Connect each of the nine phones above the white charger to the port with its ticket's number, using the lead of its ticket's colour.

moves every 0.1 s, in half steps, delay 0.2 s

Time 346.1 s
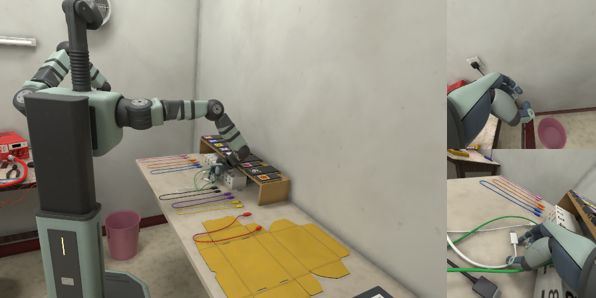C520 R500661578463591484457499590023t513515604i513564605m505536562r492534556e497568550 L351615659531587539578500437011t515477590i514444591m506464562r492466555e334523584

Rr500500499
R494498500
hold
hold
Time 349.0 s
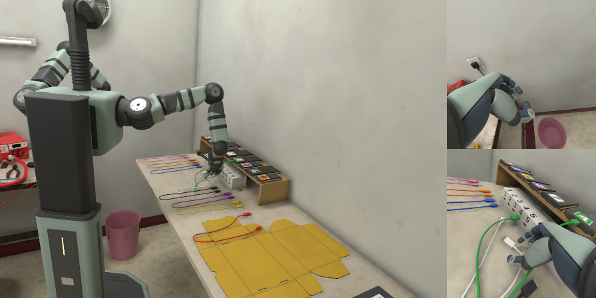C520 R498654575463590523552500585019t513517604i513561605m505537563r492534556e495551548 L351615659531587539578500437011t515477590i514444591m506464562r492466555e334523585

R496504508500510500500t500497500m500500501r500500501
R498504507500510500500i499503501r500500501
R498506505500510500500
R498506505500510500500
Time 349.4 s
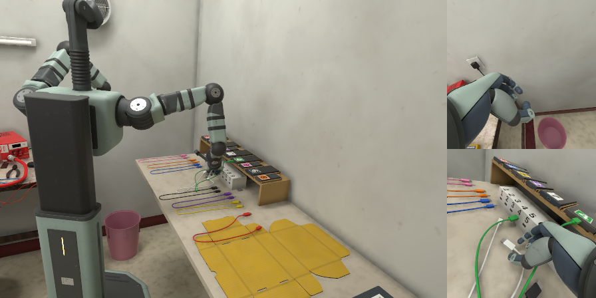C520 R498655577464590525558500582014t513521604i513559605m505536562r492534555e495551548 L351615659531587539578500437011t515477590i514444591m506464562r492466555e334523585

R498504507500510500500
R498504507500510500500
R496506506500510500500
R497506503500508500500
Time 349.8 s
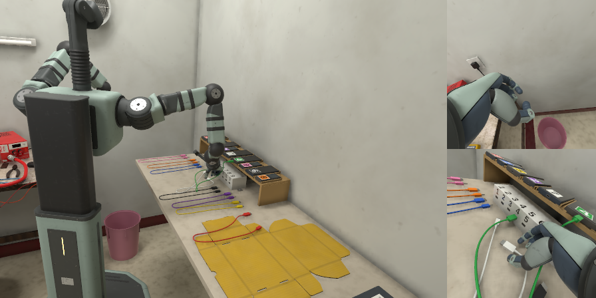C520 R498657579466590528565500576018t513518604i512561606m505537563r492534556e495552548 L351615659531587539578500437011t515477590i514444591m506464562r492466555e334523585

R499506503
R498508501
R497510499
R498508501
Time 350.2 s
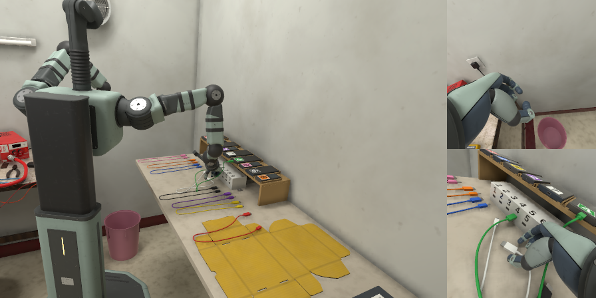C520 R498659581468590530568500573018t513518604i512561606m505537563r492534556e495553548 L351615659531587539578500437011t515477590i514444591m506464562r492466555e334523585

R497506499
R499504496
R499502498
hold
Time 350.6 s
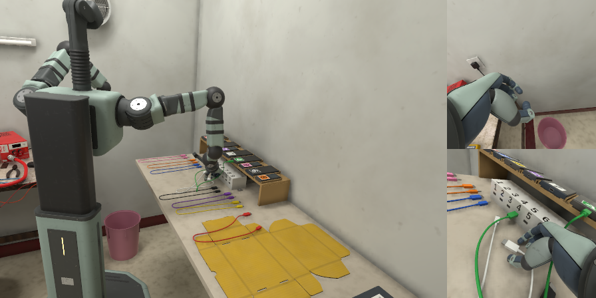C520 R498661581468590530568500573018t513518604i512561606m505537563r492534556e496555547 L351615659531587539578500437011t515477590i514444591m506464562r492466555e334523585

R497502499
hold
R497502499
R497498499
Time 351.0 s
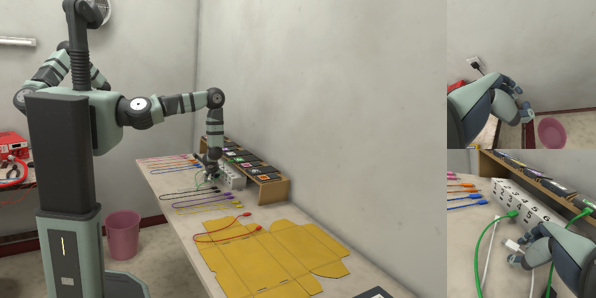C520 R498662581468590530568500573018t513518604i513560605m505537563r492534556e496555546 L351615659531587539578500437011t515477590i514444591m506464562r492466555e334523585

hold
hold
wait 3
R499500498503500497500t500503501i500496500
R499500498506500494500t500505500i500494500
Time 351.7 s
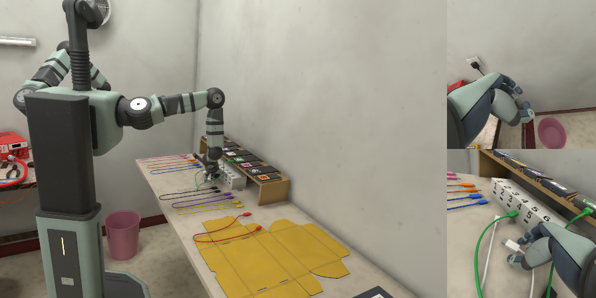C520 R498662581468590530568500573018t513518604i513560606m505537563r492534556e496555546 L351615659531587539578500437011t515477590i514444591m506464562r492466555e334523585

R499500496504500494500t500505500i500494500
Rt499506500i500494500
Rt499505500i501494500
Rt499505500i501494500
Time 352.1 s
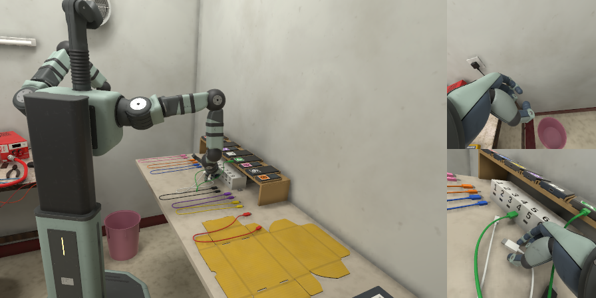C520 R498662581470590532568496573013t514520605i513556606m505537563r492534556e497557545 L351615659531587539578500437011t515477590i514444591m506464562r492466555e334523585

Rt499506500i501494500
Rt499507500i501494500
Rt499508498i501493498
Rt500520493i503481492m500500497r500500498
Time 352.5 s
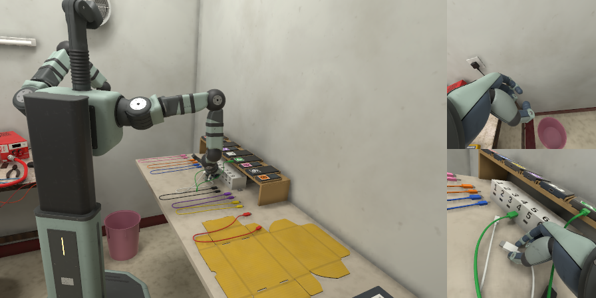C520 R498662581470590532568496573007t514523605i513550606m505537563r492534556e497557545 L351615659531587539578500437011t515477590i514444591m506464562r492466555e334523585

Rt502530487i505471485
Rt502533486i505470484r500500497
R497500499i505470484m500500497
R495490498r500500498
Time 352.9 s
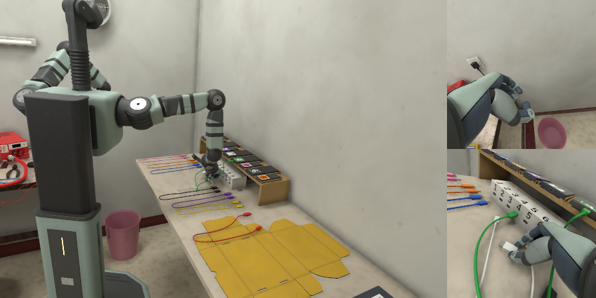C520 R498662581470590532568496573004t514525605i514548606m505537561r492534554e497557545 L351615659531587539578500437011t515477590i514444591m506464562r492466555e334523585

R492480496m500500497r500500498
R490476495t502525491i504476489m500500497r500500498
R487478492t501517495i502483494r500500498
R491486493i503483494m500500498r500500498
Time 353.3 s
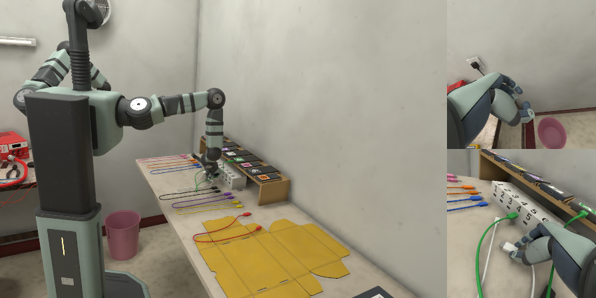C520 R497660581470590532568496573004t513526605i514548606m505537558r492534552e497555546 L351615659531587539578500437011t515477590i514444591m506464562r492466555e334523585

Rm500500498r500501498
Rm500500498r500501498
R497498499
R497498499t503512495i499489494m500501499r500501499
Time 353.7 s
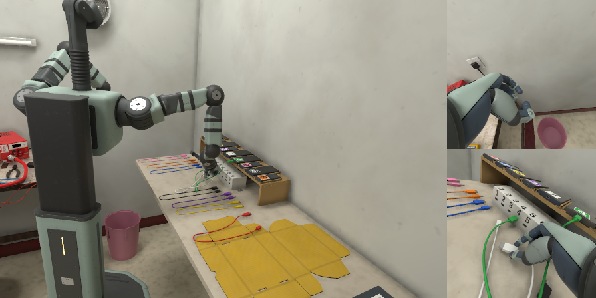C520 R496657580471590532568496573001t512528605i517546606m505537555r492534549e496553547 L351615659531587539578500437011t515477590i514444591m506464562r492466555e334523585

Rt503514494i499487493m500501499r500501499
Rt504515493i500486492
Rt505509497i501494497
Rt503492503i498516504m500499503r500500501
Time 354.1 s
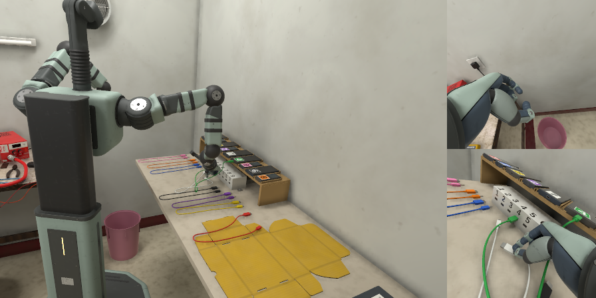C520 R496657580471590532568496573000t509535603i515539604m505538553r492535548e496553547 L351615659531587539578500437011t515477590i514444591m506464562r492466555e334523585

Rt503473505i497533505m500498506r500499504
Rt501463503i497543501m500499506
Rt503462499m500500505r500499505
Rt502475496i500519496m500500505r500499505
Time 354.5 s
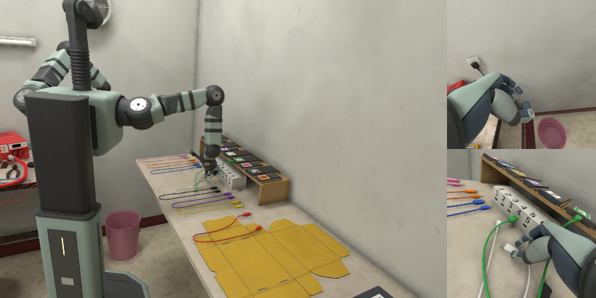C520 R496657580471590532568496573014t511522606i513560608m505536557r492535550e496553547 L351615659531587539578500437011t515477590i514444591m506464562r492466555e334523585

Rt502486497i500511497
hold
hold
R497498499497498497500t500508501i500495501
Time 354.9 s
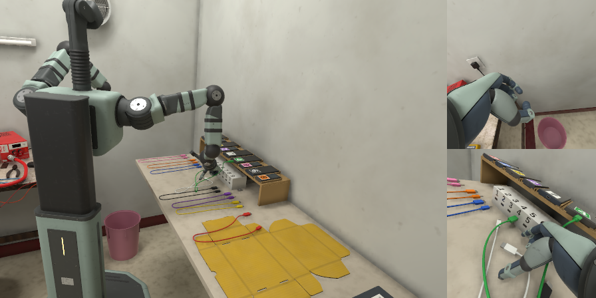C520 R496657580471590532568496573055t513492604i513584606m505536562r492534555e496553547 L351615659531587539578500437011t515477590i514444591m506464562r492466555e334523585

R497498499494496494500t500511498i500490498
R497496499494496494500t500512494i500489495
R499496498494496494500t500511489i500491490
R499498498493496492500t500510488i500492488
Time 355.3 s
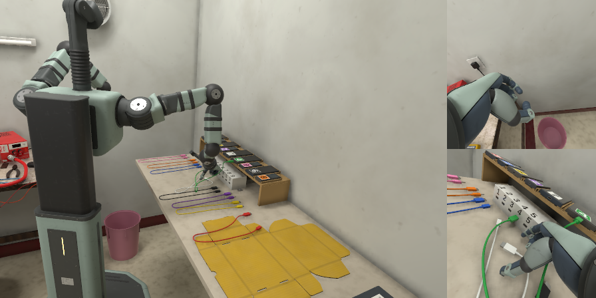C520 R496657580473592529566496575046t513499603i513579604m505536563r492534555e495552548 L351615659531587539578500437011t515477590i514444591m506464562r492466555e334523585

R499498498491496493500t500510492i500491492
R499498498491494493500t501510496i501491496
R499498498494494494500t501510499i501490499
R499498498494496494500t500504499i501496499m500500499
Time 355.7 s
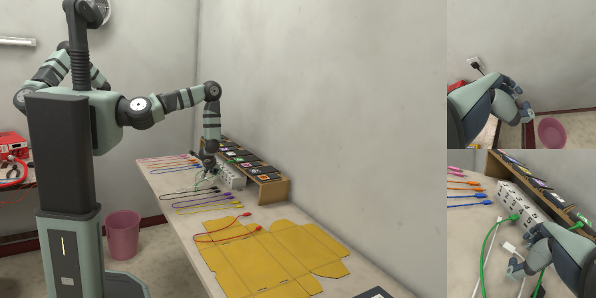C520 R496657580477595523564497577028t513511591i513568592m505536563r492534555e493550552 L351615659531587539578500437011t515477590i514444591m506464562r492466555e334523585

R499498498493496492500t499498500i500499500m500501500
R497496499493496492500t500499500i500498500
R497496499493496492500t500501500
R499498498493494492500t501503500
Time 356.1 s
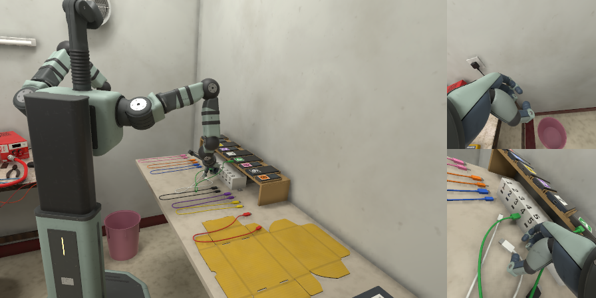C520 R496657580481597517561498579020t513516591i514562591m505537562r492534555e490548555 L351615659531587539578500437011t515477590i514444591m506464562r492466555e334523585

R499498496493494492500t500503499i500497499
R499498498493496492500t501509498i502491497m500499498r500500498
R499498498493496492500t500502500i500499500m500499500r500500501
R499498498494496494500t500503499i500497499m500500499r500500499
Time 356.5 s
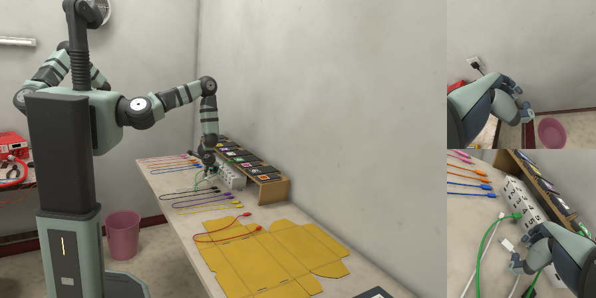C520 R497657579487598511558499582016t514519590i514558591m505537563r492534555e488546558 L351615659531587539578500437011t515477590i514444591m506464562r492466555e334523585

R499498496494496494500t500497501i499505502m500500501r500500501
R497500499
R497504499
R499508498i500501500
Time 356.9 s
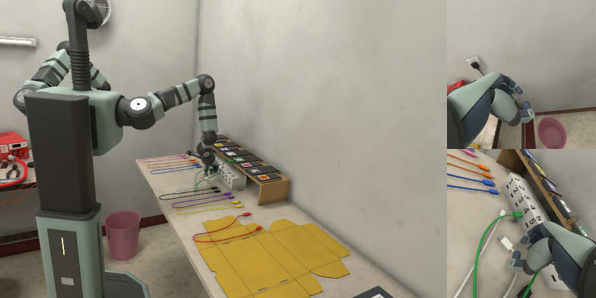C520 R497657579491599506555500583012t514522590i514557591m505537562r492534555e485544561 L351615659531587539578500437011t515477590i514444591m506464562r492466555e334523585

R499510498
R499510496
R497510497
R497506499
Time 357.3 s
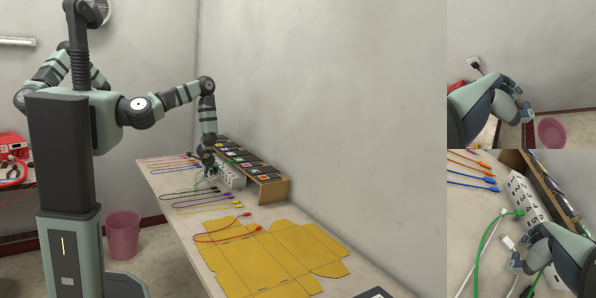C520 R497659579491599506555500583015t514520590i514559592m505536563r492534555e485546562 L351615659531587539578500437011t515477590i514444591m506464562r492466555e334523584

hold
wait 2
R497500499500502500500
R499502503500506500500
R498506505500510500500
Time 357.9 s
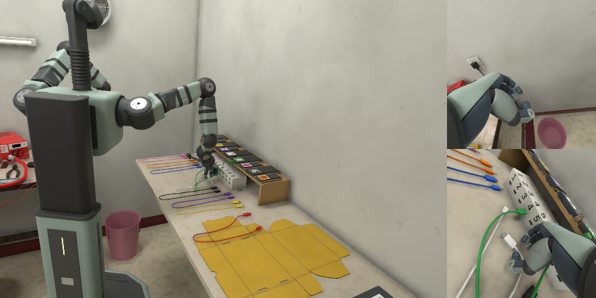C520 R497661579491599506555500583015t514520591i514559592m505536563r492534555e486548561 L351615659531587539578500437011t515477590i514444591m506464562r492466555e334523585

R498506507500512500500
R498506505500510500500
R497508503502508499500
R497508499503506501500
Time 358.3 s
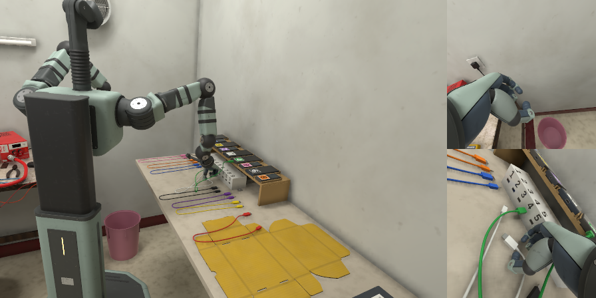C520 R497662581491599506561500579015t514520591i514559592m505536563r492534555e485548563 L351615659531587539578500437011t515477590i514444591m506464562r492466555e334523585

R499508498501506502500
R499508498
R497504499
R497502499
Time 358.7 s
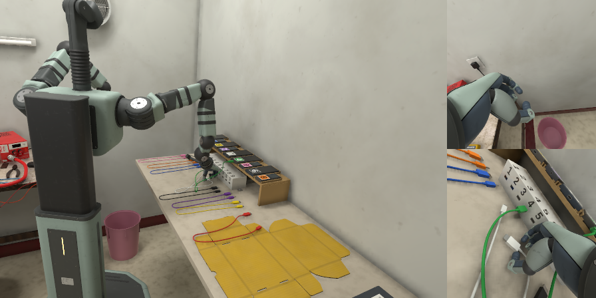C520 R497664581491599508564500576015t514520591i514559592m505536563r492534555e486550563 L351615659531587539578500437011t515477590i514444591m506464562r492466555e334523584

hold
R499500496
R499500496
R497502499
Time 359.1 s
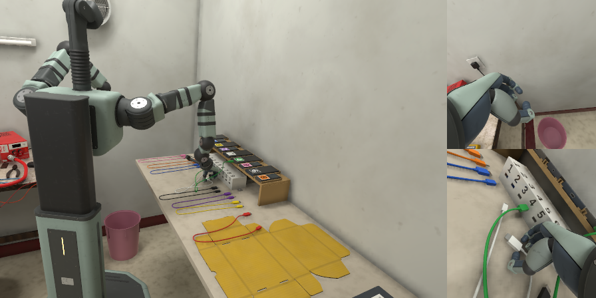C520 R497665581491599508565500576015t514520591i514559592m505536563r492534555e486551563 L351615659531587539578500437011t515477590i514444591m506464562r492466555e334523584

R497502499
R497498499
hold
hold
hold
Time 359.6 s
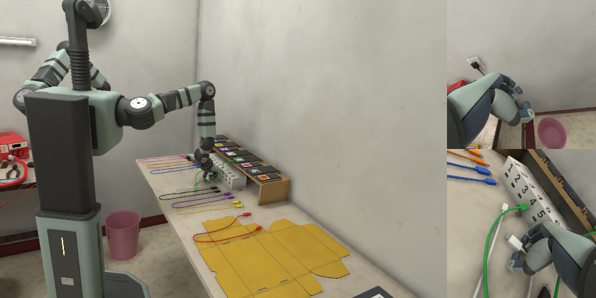C520 R497666581491599508565500576015t514520590i514558591m505536563r492534555e486551563 L351615659531587539578500437011t515477590i514444591m506464562r492466555e334523585

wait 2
Ri500501501
hold
R499500498
hold
Ri499501501
hold
R497502497
hold
Ri499502501
hold
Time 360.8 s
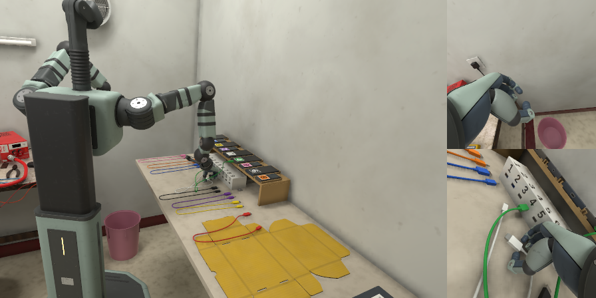C520 R497666582491599508565500576014t514520590i514558591m505536563r492534555e486551563 L351615659531587539578500437011t515477590i514444591m506464562r492466555e334523585

hold
Rt500503500i500497500
Rt500505500i500495500
R499500498
Ri500495500
Ri500496500
R497502497t500502500i500496500
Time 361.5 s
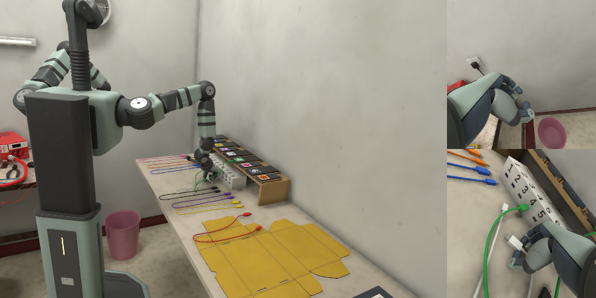C520 R497666581491599508565500576009t514524590i515555591m505536563r492534555e486551563 L351615659531587539578500437011t515477590i514444591m506464562r492466555e334523585

Rt500502500i500496500
R497500497t500499500i500499500
Rt501501499i501497499m500500498r500500499
Rt501503498i501496498m500500497r500500497
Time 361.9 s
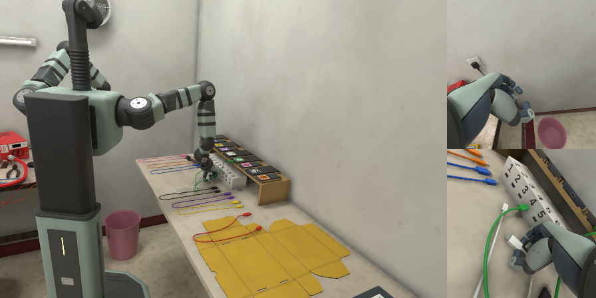C520 R497666581491599508565500576005t514525590i515551591m506536563r492534555e486551563 L351615659531587539578500437011t515477590i514444591m506464562r492466555e334523585

hold
Rt500504499i500496499m500500497
R497500499m500500497r500500498
Rr500500498
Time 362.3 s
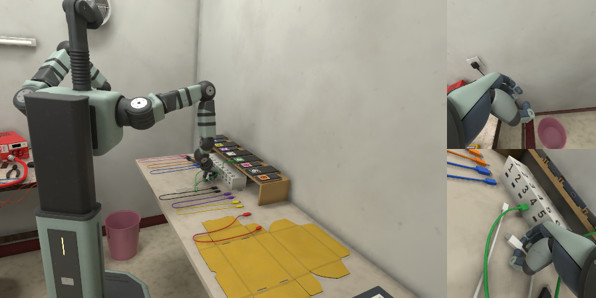C520 R497666581491599508565500576005t515526589i515551591m506536560r492534553e486551563 L351615659531587539578500437011t515477590i514444591m506464562r492466555e334523585

Rm500500497r500500498
R499502498
Rm500500497r500500498
hold
R499500498
Rm500501499r500501498
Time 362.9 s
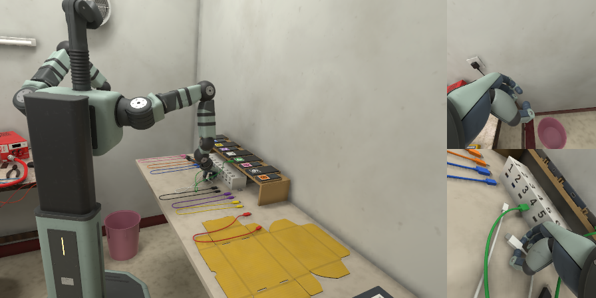C520 R497666581491599508565500576005t515526590i515550591m506537555r492534550e486551563 L351615659531587539578500437011t515477590i514444591m506464562r492466555e334523585

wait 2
R497486497t501505498i501495498m500501499r500501499
R497476497i501494498
R492472496t500504499i501496498r500501500
R489474493t500502500i501497499m500499501
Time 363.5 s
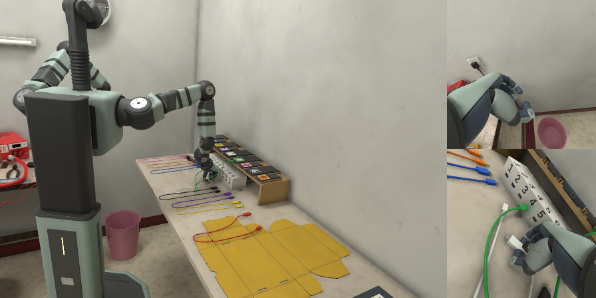C520 R497665581491599508565500576005t515526590i515550591m506538553r492535547e486550564 L351615659531587539578500437011t515477590i514444591m506464562r492466555e334523584

R494482494m500499502r500500502
Rm500499503
Rr500499502
hold
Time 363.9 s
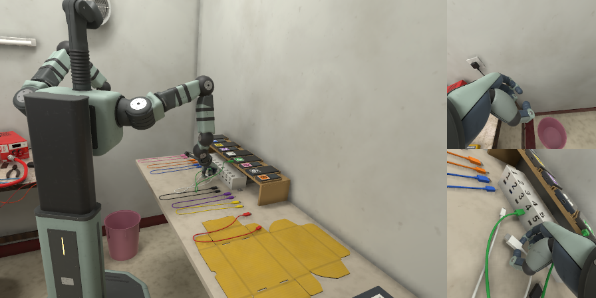C520 R495660581491599508565500576006t515525591i516550592m506537553r492536547e484546563 L351615659531587539578500437011t515477590i514444591m506464562r492466555e334523584

R497498499500502500500t500504498i500497498
R495496498500516500500t500506497i500494497
R492494496499530498500m500500498r500501499
R492494494499536498500t501507498i501493497r500501498
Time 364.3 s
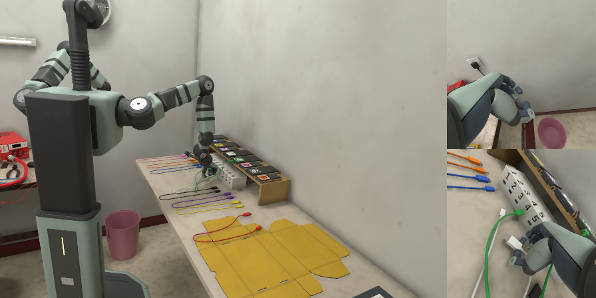C520 R496660581491599508566500576006t514525591i516550592m506537556r492535549e484546563 L351615659531587539578500437011t515477590i514444591m506464562r492466555e334523584

R493494492500536500500
R493494492500538500500m500501499
R494494494500538500500m500501499
R496494495499538498500e464500531
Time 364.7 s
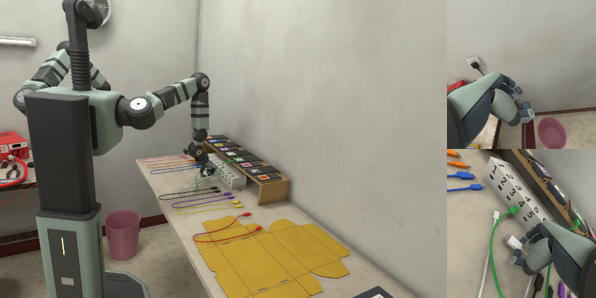C520 R494659580493599509580500560005t514526590i515550592m506537554r492536548e479543568 L351615659531587539578500437011t515477590i514444591m506464562r492466555e334523584

R495494493499538498500
R495492493499538498500t501508497i502492496
R495492493500538500500t501507497i502493496
R495494493500538500500i501493496
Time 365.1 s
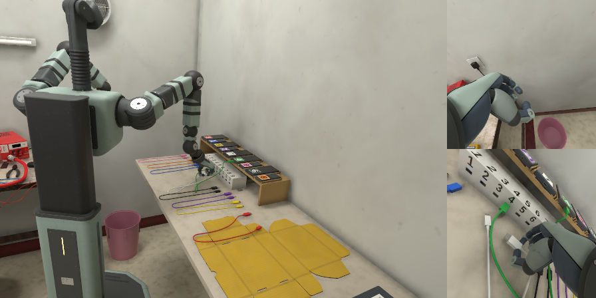C520 R493659579496599511595500532005t515526591i515550592m506538553r492536547e471543575 L351615659531587539578500437011t515477590i514444591m506464562r492466555e334523584

R497496491499538498500
R497496491499538498500
R495496493502538499500
R495498493502538499500
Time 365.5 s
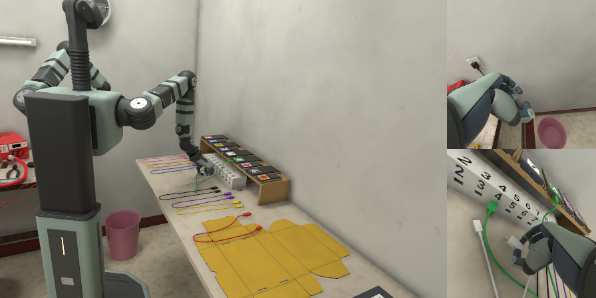C520 R492658578499599512600500504005t515526590i515550592m506538553r492536547e464544580 L351615659531587539578500437011t515477590i514444591m506464562r492466555e334523584

R497498491500536500500
R497498491500536500500
R499500492500538500500
R499500492500538500500
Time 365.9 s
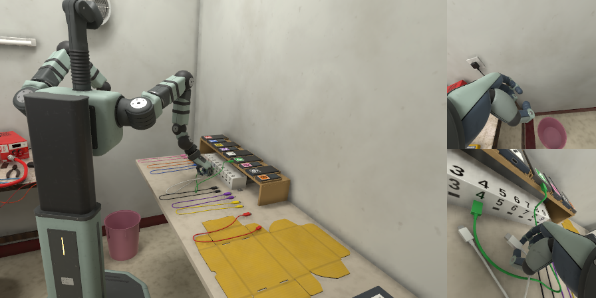C520 R492657577503599512598500478005t515526590i515550592m506538553r492536547e461544582 L351615659531587539578500437011t515477590i514444591m506464562r492466555e334523584

R499500492500536500500
R499500492500536500500
R499500492500536500500
R499500492500536500500
